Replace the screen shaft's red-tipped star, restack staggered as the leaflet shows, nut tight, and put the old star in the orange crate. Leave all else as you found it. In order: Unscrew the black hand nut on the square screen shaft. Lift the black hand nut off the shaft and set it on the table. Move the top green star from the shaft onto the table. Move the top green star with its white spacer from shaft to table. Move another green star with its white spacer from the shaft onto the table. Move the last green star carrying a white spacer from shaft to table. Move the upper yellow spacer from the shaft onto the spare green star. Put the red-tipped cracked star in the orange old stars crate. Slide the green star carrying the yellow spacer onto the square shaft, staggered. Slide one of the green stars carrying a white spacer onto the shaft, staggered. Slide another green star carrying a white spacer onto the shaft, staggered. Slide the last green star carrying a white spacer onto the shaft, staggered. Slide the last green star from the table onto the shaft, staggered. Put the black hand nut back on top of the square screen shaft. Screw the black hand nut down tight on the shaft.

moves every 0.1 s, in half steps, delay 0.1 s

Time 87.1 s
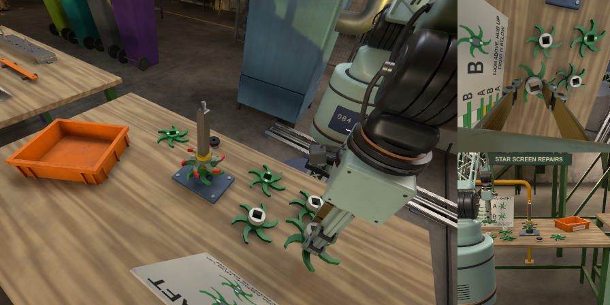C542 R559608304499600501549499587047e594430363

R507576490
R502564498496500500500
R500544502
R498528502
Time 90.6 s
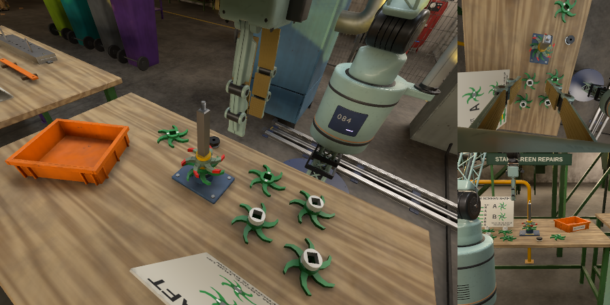C542 R511553346501600499553501585071e583401411

R423478565502502502500
R423492567502504500500
R428514561
R438536554
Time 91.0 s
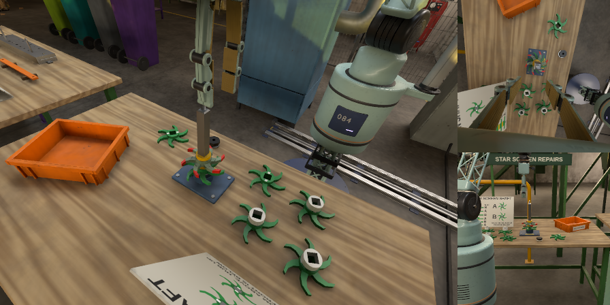C542 R495551360501600499555500584071e575403418

R464566534
R487594511
R500606498
R502604498
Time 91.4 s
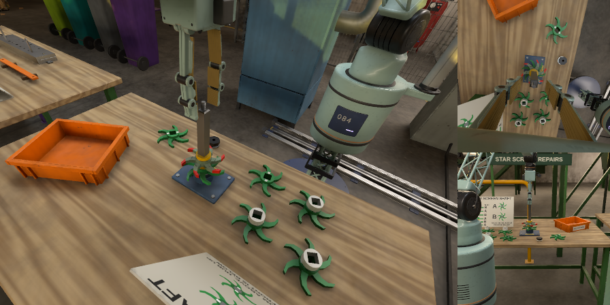C542 R490569365502600500555499583071e565411415

R502604498
R502604498
R502596500
R502584500
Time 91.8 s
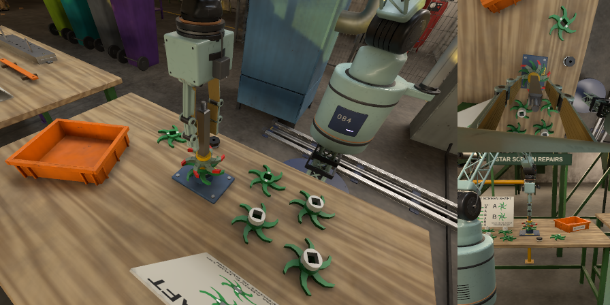C542 R490591365501600501555499584071e556421409

R500564500
R502544500
R502520500
hold
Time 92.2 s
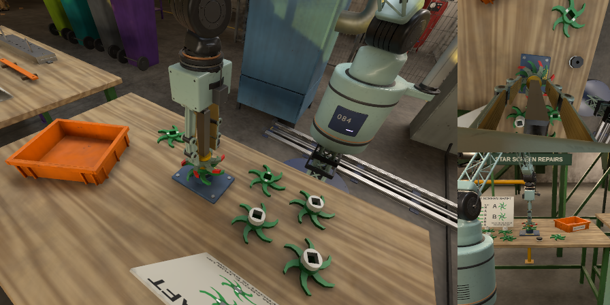C542 R490602365501600500555499583071e552426406

hold
R500498500500500502460
R500500500500500502460
R500500500500500500460
